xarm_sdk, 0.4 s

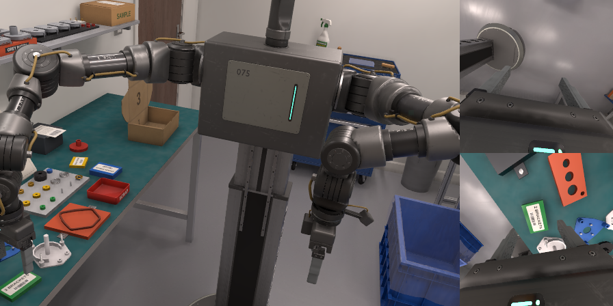R 551 -468 84, 0 0 -100, -21 -98 0, 81. L 399 208 178, 0 0 -100, 100 0 0, 99. Base. Camera 1179 149 791, -88 -19 -44, -26 96 11
right.set_servo_cartesian([550.6, -468.1, 84.1, -179.8, 0.1, -12.1])
right.set_gripper_position(629)
left.set_servo_cartesian([398.9, 207.5, 177.9, -179.8, 0.2, 90.0])
left.set_gripper_position(768)
base.move(0.0, 0.0, 0.0)

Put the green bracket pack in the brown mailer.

right.set_servo_cartesian([548.8, -466.7, 49.7, -179.7, 0.2, -11.9])
right.set_gripper_position(614)
left.set_servo_cartesian([399.0, 207.6, 177.9, -179.8, 0.2, 90.0])
